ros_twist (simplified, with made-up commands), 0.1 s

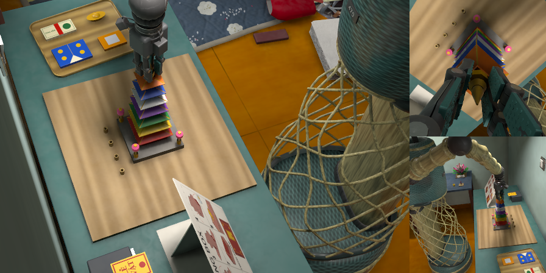R 668 -72 316, 1 1 -100, -82 -57 -1, 23. Camera 821 884 1478, -18 -52 -83, -97 22 7

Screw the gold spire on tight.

twist: {linear: {x: 0.000, y: 0.000, z: 0.000}, angular: {x: 0.03, y: 0.04, z: -1.67}}
gripper: {position: 0.019}
